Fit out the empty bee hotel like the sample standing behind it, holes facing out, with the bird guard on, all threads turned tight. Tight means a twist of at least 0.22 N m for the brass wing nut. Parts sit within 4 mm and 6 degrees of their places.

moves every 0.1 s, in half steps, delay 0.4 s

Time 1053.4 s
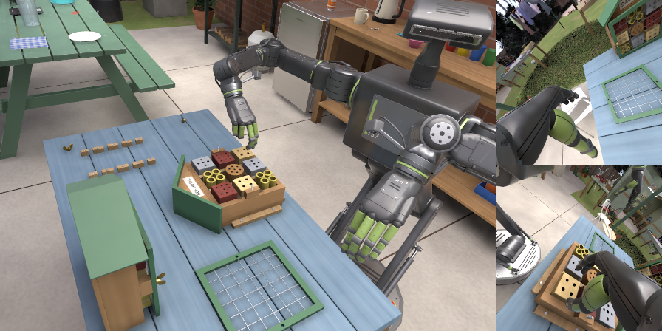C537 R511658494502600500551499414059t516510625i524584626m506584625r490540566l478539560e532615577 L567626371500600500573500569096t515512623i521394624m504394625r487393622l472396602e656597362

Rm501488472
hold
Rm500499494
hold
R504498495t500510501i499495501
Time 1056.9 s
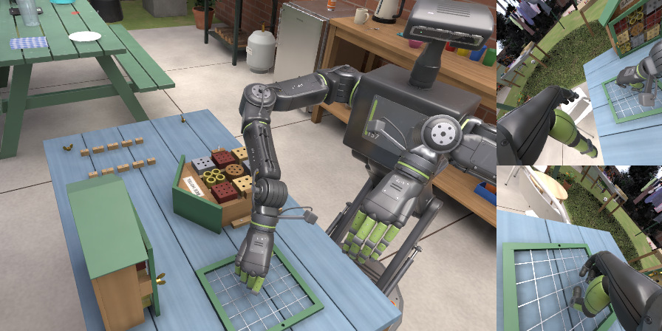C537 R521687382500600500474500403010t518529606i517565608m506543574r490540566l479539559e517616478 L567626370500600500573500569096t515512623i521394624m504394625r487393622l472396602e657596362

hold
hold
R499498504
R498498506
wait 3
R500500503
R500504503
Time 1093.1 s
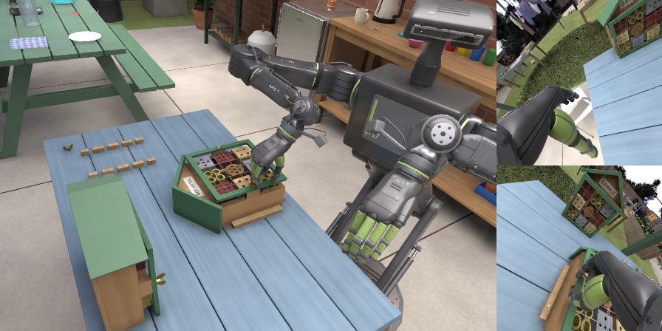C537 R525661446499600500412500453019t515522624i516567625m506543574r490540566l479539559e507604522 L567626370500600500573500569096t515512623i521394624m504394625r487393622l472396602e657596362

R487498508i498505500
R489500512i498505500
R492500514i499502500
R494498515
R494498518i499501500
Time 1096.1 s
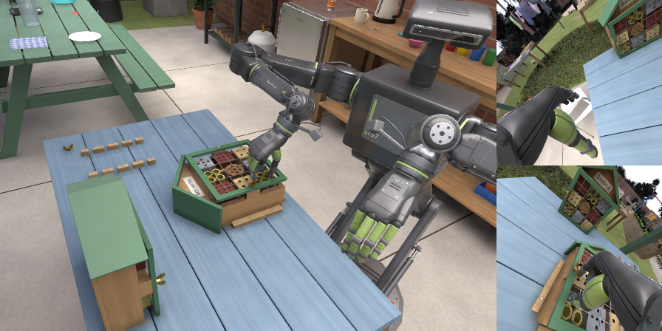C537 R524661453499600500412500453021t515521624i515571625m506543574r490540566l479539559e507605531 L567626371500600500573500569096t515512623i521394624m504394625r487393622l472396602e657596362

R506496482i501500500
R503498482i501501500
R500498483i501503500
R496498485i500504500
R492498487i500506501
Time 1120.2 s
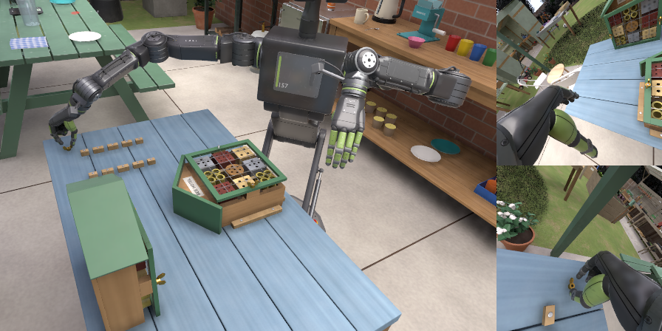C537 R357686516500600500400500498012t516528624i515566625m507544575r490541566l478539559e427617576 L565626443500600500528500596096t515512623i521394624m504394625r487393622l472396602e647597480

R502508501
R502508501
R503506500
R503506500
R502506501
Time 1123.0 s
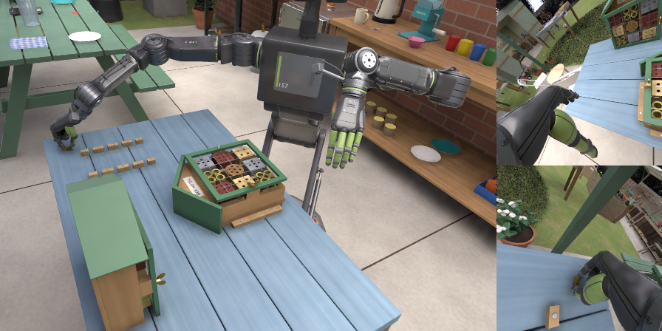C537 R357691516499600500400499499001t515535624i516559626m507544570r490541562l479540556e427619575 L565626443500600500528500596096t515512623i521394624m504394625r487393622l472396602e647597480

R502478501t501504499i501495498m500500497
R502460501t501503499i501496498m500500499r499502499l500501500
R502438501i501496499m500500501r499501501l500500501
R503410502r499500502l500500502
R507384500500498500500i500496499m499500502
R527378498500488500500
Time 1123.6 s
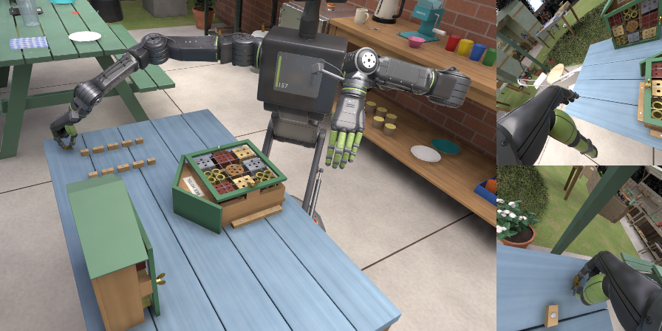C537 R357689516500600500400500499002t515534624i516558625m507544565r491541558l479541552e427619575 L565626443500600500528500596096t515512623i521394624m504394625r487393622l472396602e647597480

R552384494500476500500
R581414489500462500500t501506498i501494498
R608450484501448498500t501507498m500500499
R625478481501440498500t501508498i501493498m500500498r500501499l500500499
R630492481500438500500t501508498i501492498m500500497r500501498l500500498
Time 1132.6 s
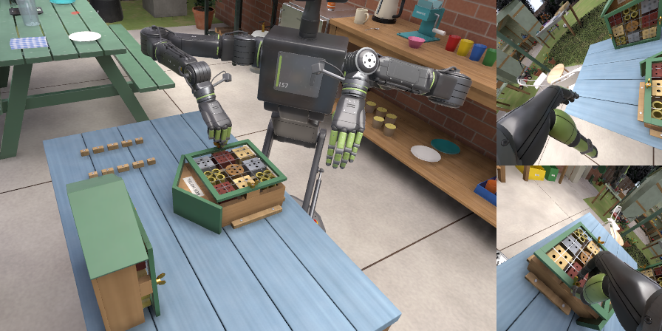C537 R491662493499600500564501424002t515534625i516558626m506544568r490541561l478540555e428611569 L565626443500600500528500596096t515512623i521394624m504394625r487393622l472396602e647597480

R499498504t500499500i500499500
R498496506t500498500i500502500
R495494506t500495500i500504500
R494492508498500499500t500490500i499510499m500500502r500500501l500500501
R493492510t500489500i499513499r500499503l501499502
R491494506i499512499m500500502l501499503
R487496500i500505500m500500502r500499503
R486496499i500499500m500499504r500500502l500500502
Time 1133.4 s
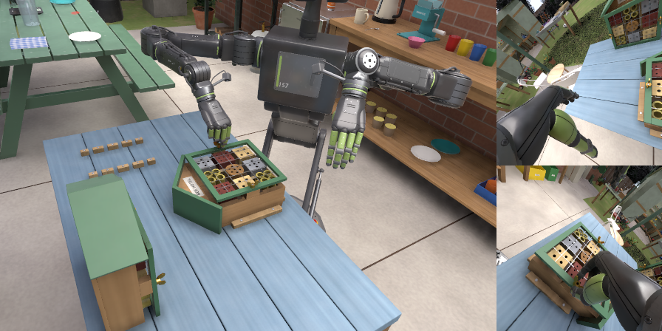C537 R490661494499600501564501424006t515532624i516562626m506544568r490541561l478540555e428611570 L565626442500600500528500596096t515512623i521394624m504394625r487393622l472396602e647597480

R486498499m500499504r500500502
R486498502l500500501
R488498506r500500501l500500501
R490498507
R490498510
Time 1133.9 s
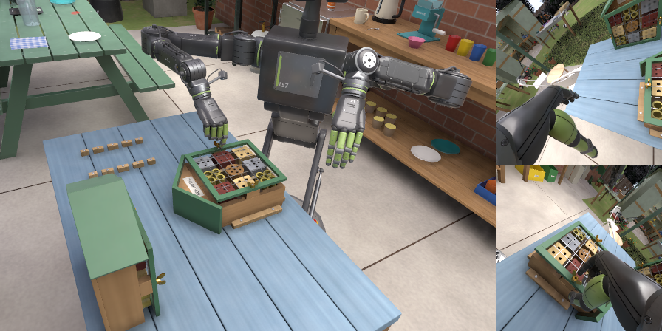C537 R487660495499600500564500423022t515522624i515574625m506544571r490540564l479539558e428611573 L565626442500600500528500596096t515512623i521394624m504394625r487393622l472396602e647597480

R493498512
R496498515
R500498517i500497500
R501500518i501495500
R505500519i501494500
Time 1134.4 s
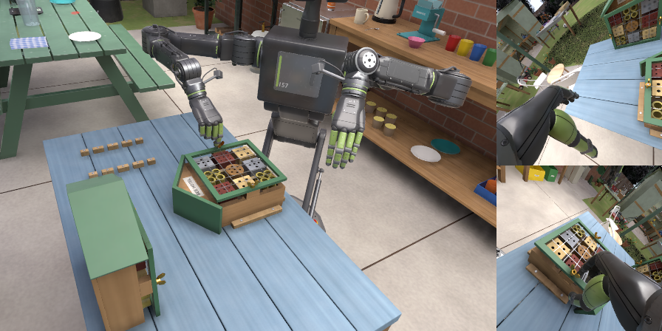C537 R483660496499600500564500424022t515521624i515573625m506543574r490540566l478539559e427612576 L565626443500600500528500596096t515512623i521394624m504394625r487393622l472396602e647597480

R510500517i502492500
R514500518i502492500
R518500519i503491499
R521500516
R520498510
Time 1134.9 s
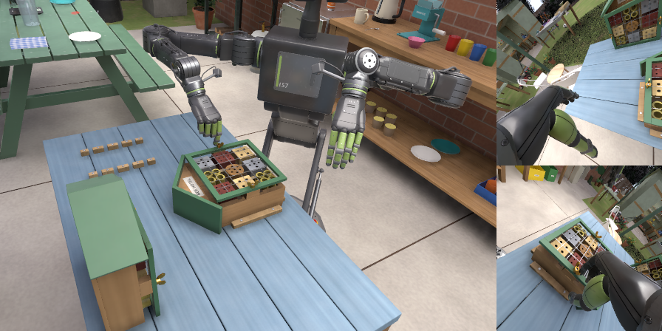C537 R483660499499600499564500423024t515521624i514577626m506543574r490540566l478539559e427612580 L565626442500600500528500596096t515512623i521394624m504394625r487393622l472396602e647597480

R520500503
R520500500i500502501
R518500496i500505501
R516498495i499507501
R514498491i499508501
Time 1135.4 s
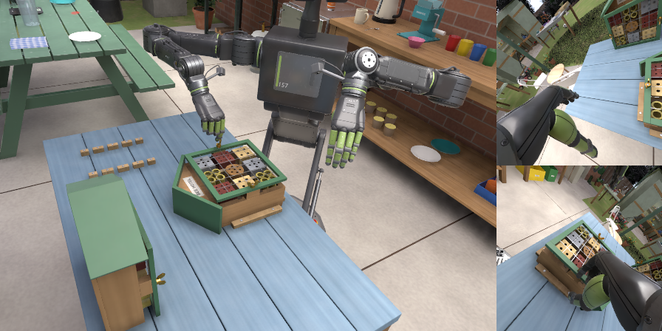C537 R486660502499600500564500423018t515521624i516566624m506543574r490540566l478539559e427612581 L565626443500600500528500596096t515512623i521394624m504394625r487393622l472396602e647597480

R511498488i498509501
R507498488i498509501
R504498488i498508501
R501498486i499507501
R498498486
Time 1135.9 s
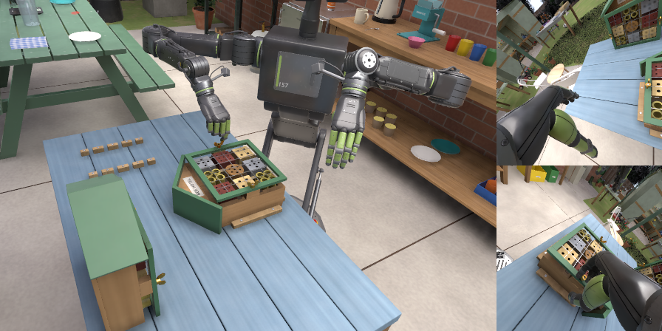C537 R490660501499600500564500424018t515522624i516567625m506543574r490540566l478539559e427612577 L565626443500600500528500596096t515512623i521394624m504394625r487393622l472396602e647597480

R495498486i499503500
R491498488
R489498492i499501500e501496498
R488498493i499501500e499492504
R486498495i499500499
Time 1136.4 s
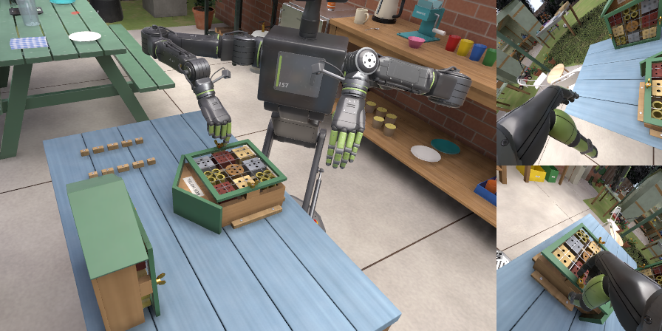C537 R490660497499600500565500424022t515522624i515574626m506543574r490540566l478539559e428612573 L565626443500600500528500596096t515512623i521394624m504394625r487393622l472396602e647597480

R484498498i499499499
R485498504i499498499
R485498506i500497500
R487498508i500496500
R487498510i500495500
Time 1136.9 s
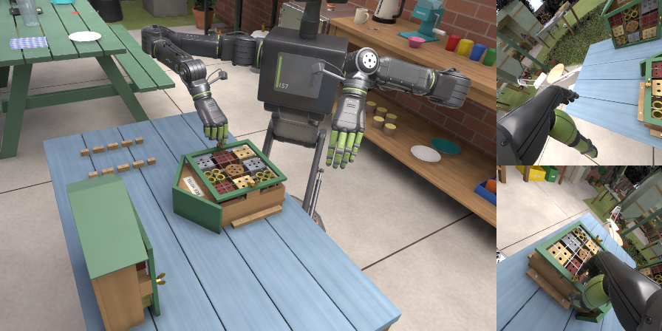C537 R487660494499600500565500424023t515521624i515576626m506543574r490540566l478539559e428611573 L565626443500600500528500596096t515512623i521394624m504394625r487393622l472396602e647597480

R489498514i500494499
R492500517i500493499
R498500519i501492499
R501500518i501492499
R504498521i502491499
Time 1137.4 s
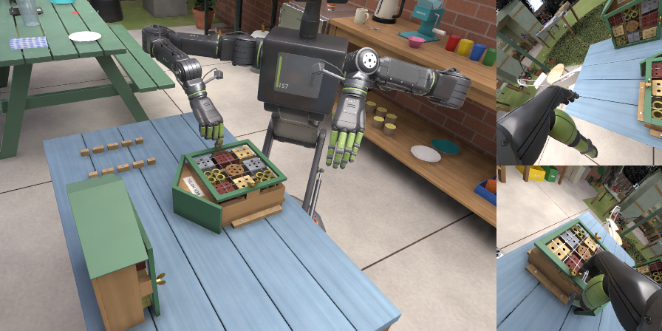C537 R484660495499600500565500424024t515521624i514577626m506543574r490540566l478539559e427611576 L565626442500600500528500596096t515512623i521394624m504394625r487393622l472396602e647597480

R507498520i502491499
R513500520i502491499
R517500518
R519500515i501496500
R520500510
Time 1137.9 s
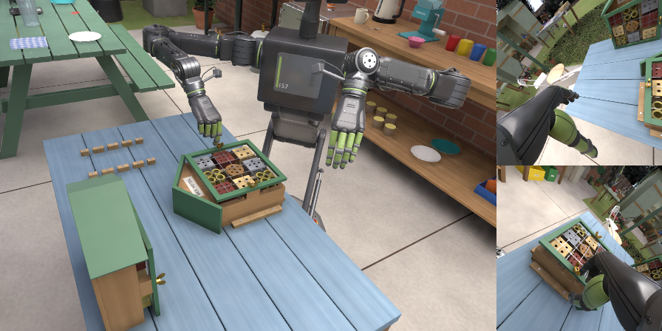C537 R483660498499600499564500423023t515521624i514575625m506543574r490540566l478539559e427612580 L565626442500600500528500596096t515512623i521394624m504394625r487393622l472396602e647597480

R520500507i501501501
R519500505i501503501
R520500500i500506501
R518500496i499507501
R514500491i499509501
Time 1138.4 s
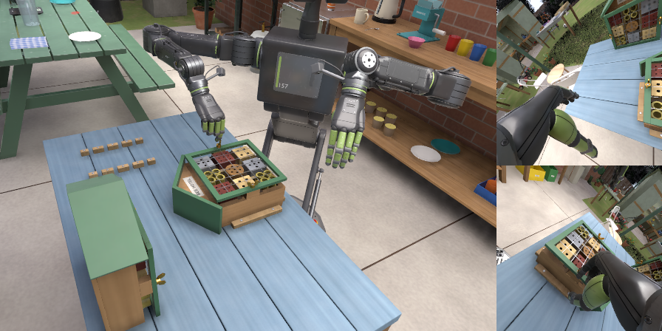C537 R486660501499600499564500423018t515521624i515565624m506543574r490540566l478539559e427612581 L565626443500600500528500596096t515512623i521394624m504394625r487393622l472396602e647597480

R510500490i499509501
R508500489i499509501
R505500486
R501498486i499506500
R498498486
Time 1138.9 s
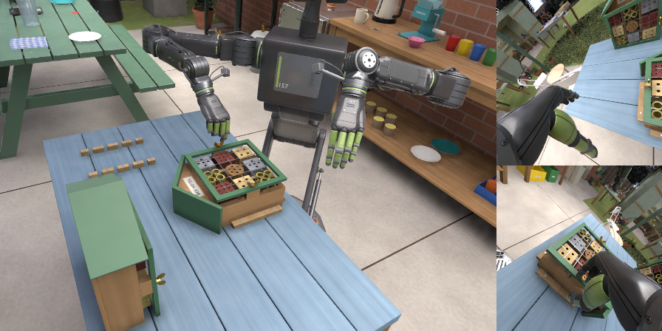C537 R489660501499600500564500423018t515522624i516567625m506543574r490540566l478539559e427612577 L565626443500600500528500596096t515512623i521394624m504394625r487393622l472396602e647597480

R494498488i499504500
R493498490
R489496492i498502500
R488496493
R486498495i499500500
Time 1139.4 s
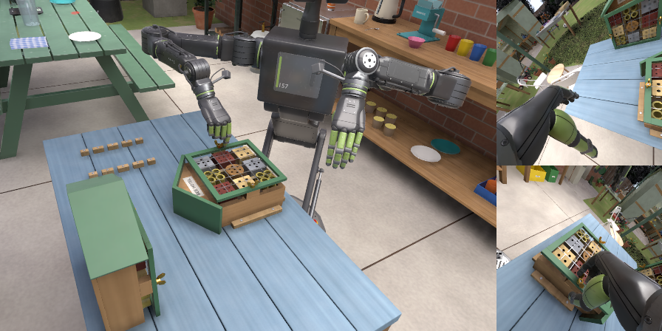C537 R490661497499600500565501424022t515522624i516574625m506543574r490540566l478539559e428611573 L565626443500600500528500596096t515512623i521394624m504394625r487393622l472396602e647597480

R484498498i499499500
R485498504i499498500
R485498506i500497500
R487498508i500495500
R490500510i500494500
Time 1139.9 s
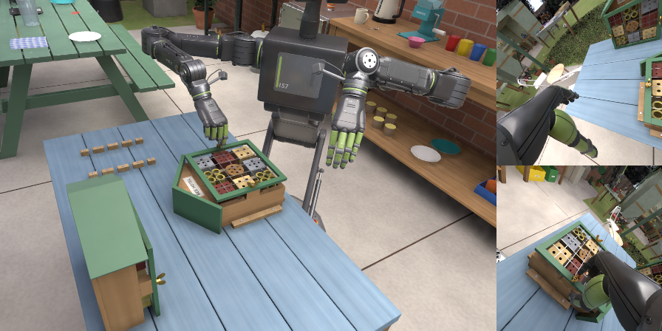C537 R487661494499600500565500424023t515521624i515576626m506543574r490540566l478539559e428611573 L565626442500600500528500596096t515512623i521394624m504394625r487393622l472396602e647597480

R493500510i500493499
Ri500493499
Ri501492499
hold
Ri501492499
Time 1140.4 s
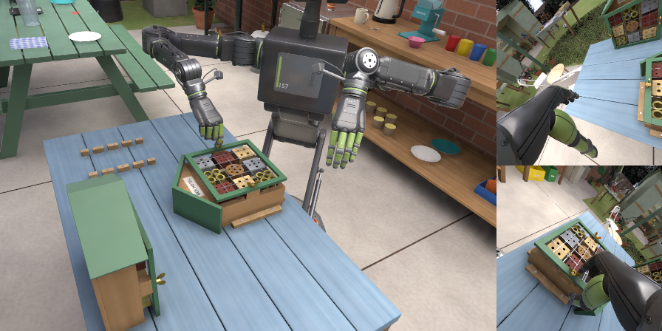C537 R484661495499600500565500424024t515521624i514577626m506543574r490540566l478539559e427612576 L565626442500600500528500596096t515512623i521394624m504394625r487393622l472396602e647597480

hold
hold
Ri501493499
hold
hold
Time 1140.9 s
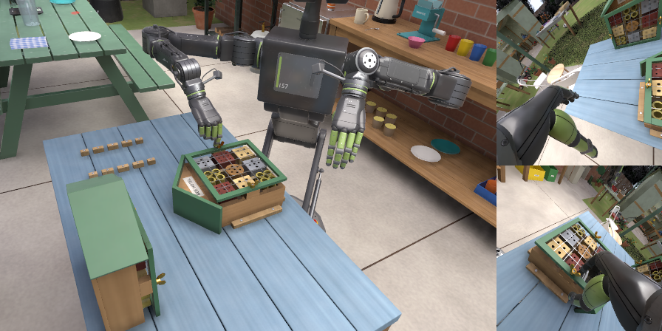C537 R483661496499600500564500423022t515521624i514574626m506543574r490540566l478539559e427612577 L565626442500600500528500596096t515512623i521394624m504394625r487393622l472396602e647597480

R502498504
hold
hold
R500498510501500498500
R498496516
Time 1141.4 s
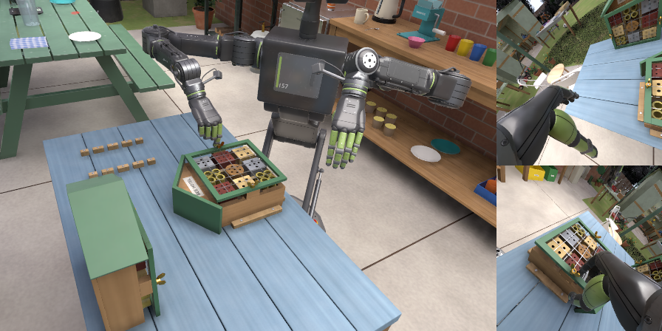C537 R483661496499600500564500423021t515521624i515572625m506543574r490540566l478539559e427612577 L565626442500600500528500596096t515512623i521394624m504394625r487393622l472396602e647597480

R499496522
R501498521
R505500519
R511500518
R514498518i501497499
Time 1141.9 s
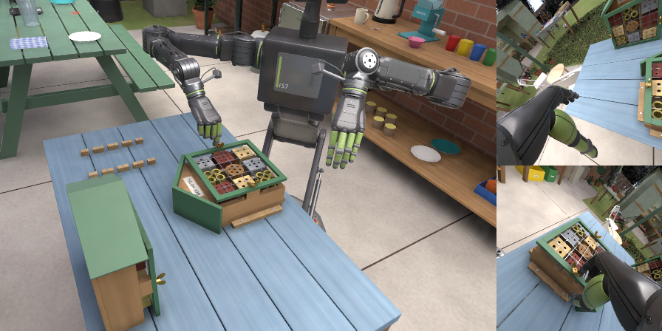C537 R483660497500600500564500423021t515521624i515572625m506543574r490540566l478539559e427612578 L565626442500600500528500596096t515512623i521394624m504394625r487393622l472396602e647597480

R515498516
R518500513i501499500
R520500510i501501500
R521500506i501503501
R520500503
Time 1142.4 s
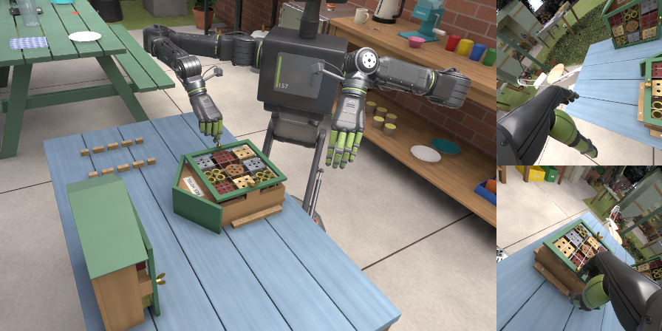C537 R484660501500600500564500423019t515521624i515568624m506543574r490540566l478539559e427613581 L565626442500600500528500596096t515512623i521394624m504394625r487393622l472396602e647597480

R520500500i500506501
R518500496i499507501
R516500492i499508501
R513500490i499508501
R507498488i499507501e502492481
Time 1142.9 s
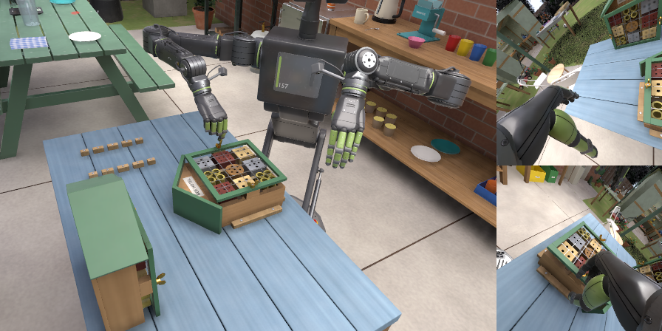C537 R488660502500600500564500423018t515522624i516567624m506543574r490540566l478539559e427613581 L565626443500600500528500596096t515512623i521394624m504394625r487393622l472396602e647597480

R504498488i499506501e502490484
R501498486
R498498486i499504501
R495498486
R493498490i499501500
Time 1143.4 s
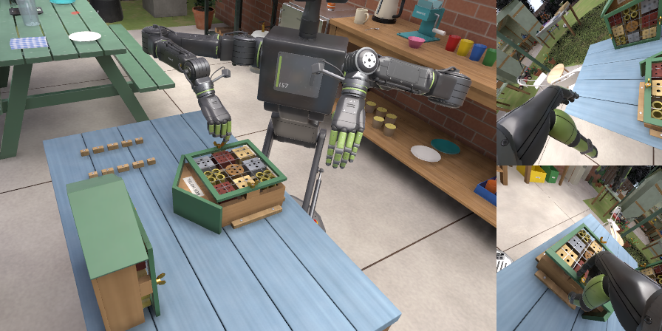C537 R490661499500600500564500423021t515522624i516572625m506543574r490540566l478539559e427612576 L565626443500600500528500596096t515512623i521394624m504394625r487393622l472396602e647597480

R489498492
R488498493500500500500i499500499
R486498495
R484498498i499499499
R483498502
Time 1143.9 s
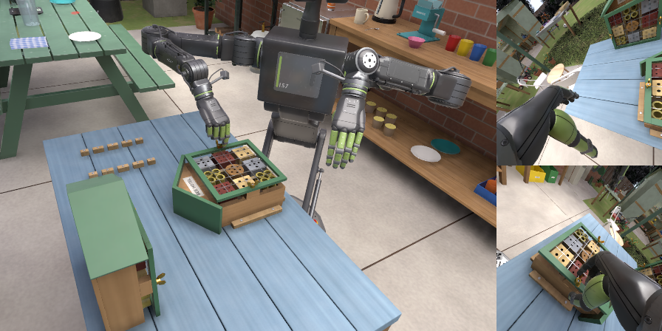C537 R489661496500600500564500424022t515521624i515574626m506543574r490540566l478539559e428611573 L565626442500600500528500596096t515512623i521394624m504394625r487393622l472396602e647597480

R484498505i499497500
R487498508i499496500
R487498510i499495500
R489500514i500494499
R492500517i500492499
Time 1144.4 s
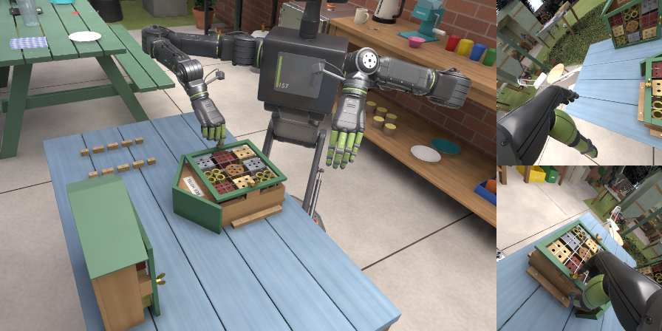C537 R486661495500600500565500424023t515521624i515576625m506543574r490540566l478539559e428611574 L565626442500600500528500596096t515512623i521394624m504394625r487393622l472396602e647597480

R497500518
R500500520i501491499
R504500521
R507498520i502490499
R510498520i502490499
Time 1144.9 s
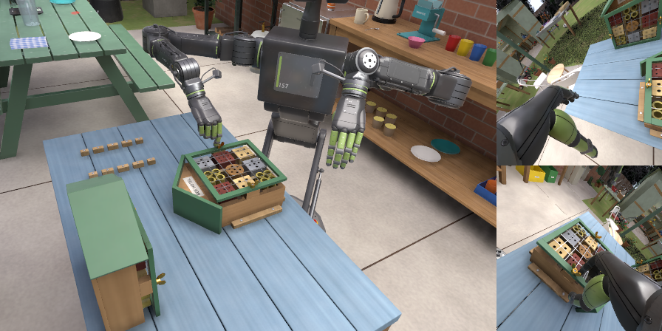C537 R483661497500600500564500423023t515521624i514576625m506543574r490540566l478539559e427612578 L565626442500600500528500596096t515512623i521394624m504394625r487393622l472396602e647597480

R514500518
R518500516
R519500512i501499500
R520500507i501502500
R519500502i500504501
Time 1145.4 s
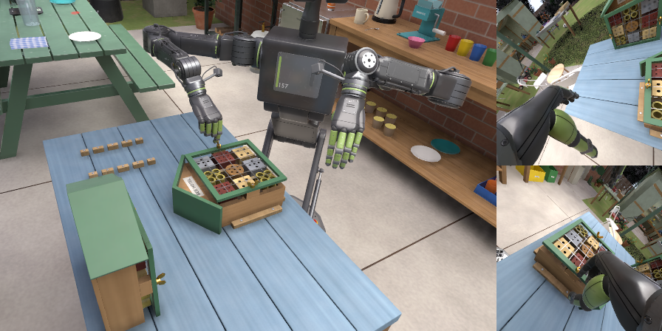C537 R484661501500600500564500423019t515521624i515568625m506543574r490540566l478539559e427612581 L565626443500600500528500596096t515512623i521394624m504394625r487393622l472396602e647597480

R517498498i500506501
R515498494i499508501
R513498492i499509501
R510498490i498508501
R507498490i499502501
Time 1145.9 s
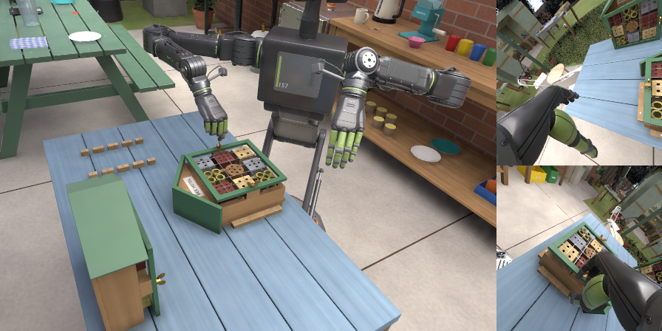C537 R488661502500600500564500423017t515522624i516564624m506543574r490540566l478539559e427612580 L565626443500600500528500596096t515512623i521394624m504394625r487393622l472396602e647597480

R506498489
R501498488i500498500
R498498486
R495498486
R493498490
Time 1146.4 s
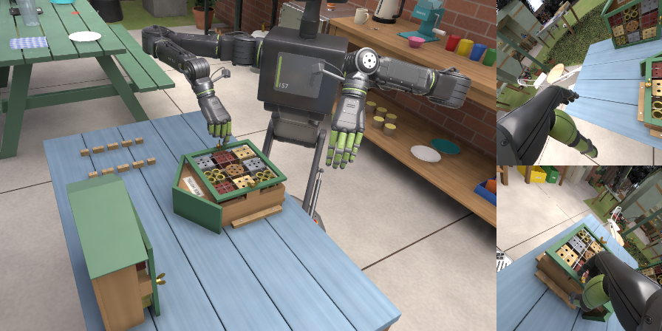C537 R490661499500600501564500424022t515522624i515574626m506543574r490540566l478539559e427612576 L565627442500600500528500596096t515512623i521394624m504394625r487393622l472396602e647597480

R490498493
R489498494
R488498496
R487498498
R484498501
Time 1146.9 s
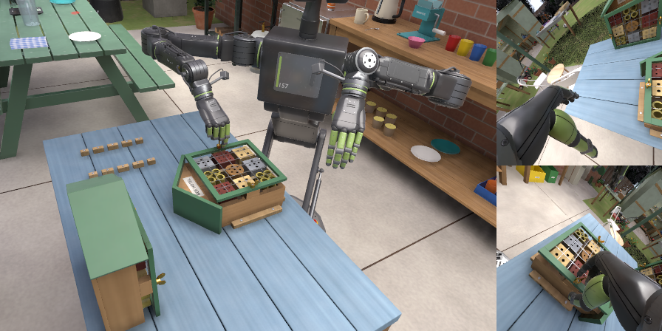C537 R489661496500600501564500424021t515521624i515573626m506543574r490540566l478539559e428612573 L565626442500600500528500596096t515512623i521394624m504394625r487393622l472396602e647597480

R483498502
R485500506
R487500510i500496499
R489498514i500495499
R491498516i500493499
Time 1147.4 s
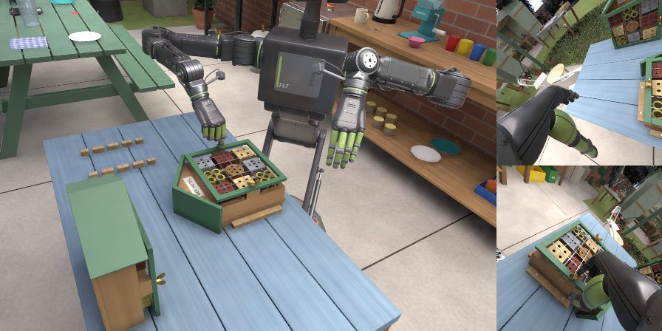C537 R486661495500600501565500424022t515521624i515574626m506543574r490540566l478539559e427612574 L565626443500600500528500596096t515512623i521394624m504394625r487393622l472396602e647597480

R494490508i500491499
R500480500i500490499
R503474500i501490499
R504474501500494500500
R510484500500462500500i501495499e501488478
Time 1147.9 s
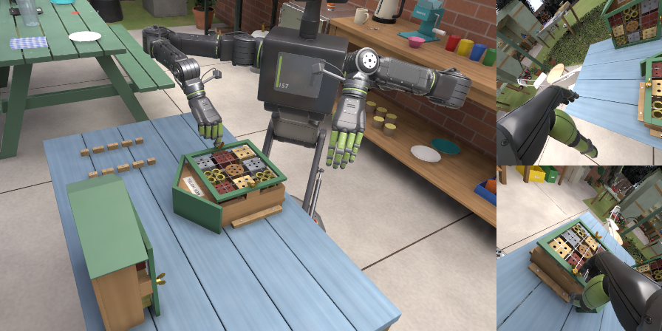C537 R483661497500600500564500424024t515521624i515577626m506543574r490540566l478539559e427613578 L565627442500600500528500596096t515512623i521394624m504394625r487393622l472396602e647597480

R516494495500424500500i500502500
R520500493500402500500i500505501
R523500493500392500500
R525500494497386500500e525502394
R525500494497390500500e535500391
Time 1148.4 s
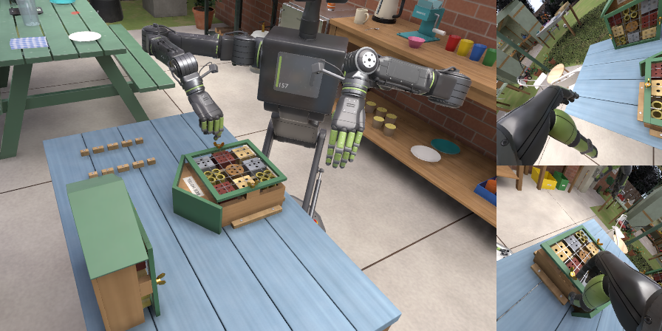C537 R484656496500600500578500437019t515521624i515567625m506543574r490540566l478539559e427611576 L565626443500600500528500596096t515512623i521394624m504394625r487393622l472396602e647597480

R521498496498410499500e535496411
R514498498500436500500
R507498500500466500500
R503498502500488500500
hold
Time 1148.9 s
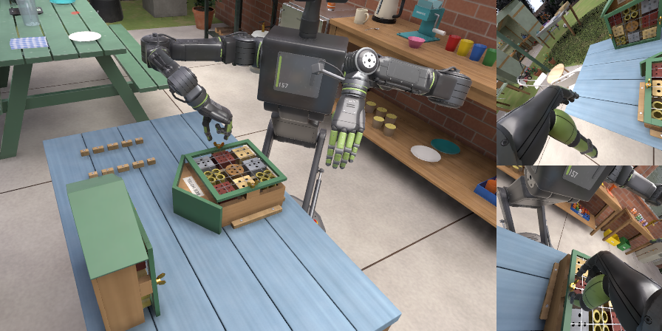C537 R490657494500600500595500530021t515522624i515572626m506543574r490540566l478539559e433611551 L565626442500600500528500596096t515512623i521394624m504394625r487393622l472396602e647597480

hold
hold
R478496503499502502500
R459496504498500503500
R469504504
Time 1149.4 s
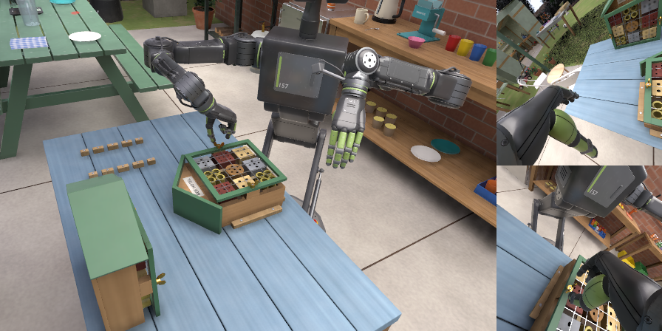C537 R491657494501600501586499551021t515522624i515572626m506543574r490540566l478539559e437611542 L565626443500600500528500596096t515512623i521394624m504394625r487393622l472396602e647597480

R489514504
R499520502
R503518500
R507512498
R508504493
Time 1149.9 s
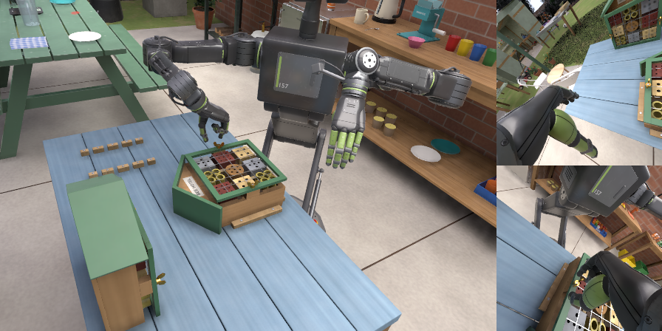C537 R485657494499600500586501551021t515522624i515572626m506543574r490540566l478539559e435611545 L565626443500600500528500596096t515512623i521394624m504394625r487393622l472396602e647597480

R510500490
R508498489
R507498488
R504498488
R502498487
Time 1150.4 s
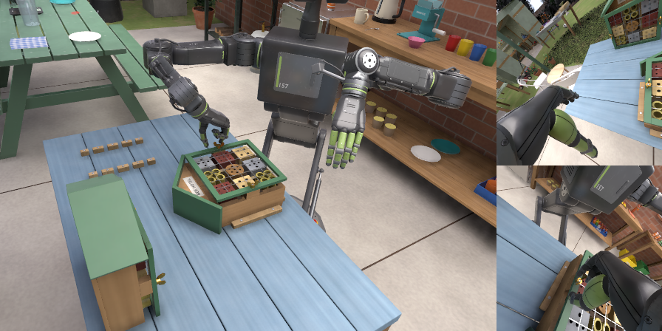C537 R486661493499600500586501551021t515522624i515572626m506543574r490540566l478539559e436613544 L565626442500600500528500596096t515512623i521394624m504394625r487393622l472396602e647597480

R499498484i499499499
R498498483
R495498486i499496499e504492495
R490498490i499495499
R488498493i499494499
